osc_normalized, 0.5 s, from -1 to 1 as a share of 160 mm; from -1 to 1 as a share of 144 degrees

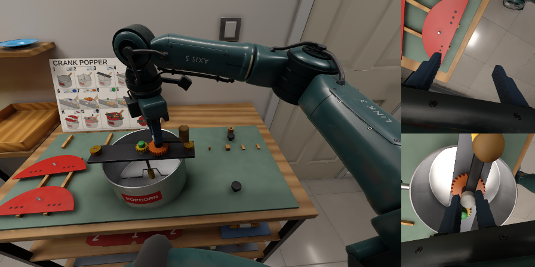R 450 19 1031, -1 0 -100, -96 -29 0, 21. L 364 360 1032, 0 -1 -100, -100 -8 0, 78. Base. Head -13 41. Camera 111 -19 1313, 74 -17 -65, -23 -97 0

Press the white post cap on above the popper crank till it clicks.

[0.006, -0.002, 0.013, 0.001, -0.001, 0.000, 0.39, 0.000, 0.000, 0.000, 0.000, 0.000, 0.000, -0.41, 0.000, 0.000, 0.000, 0.000, 0.000]
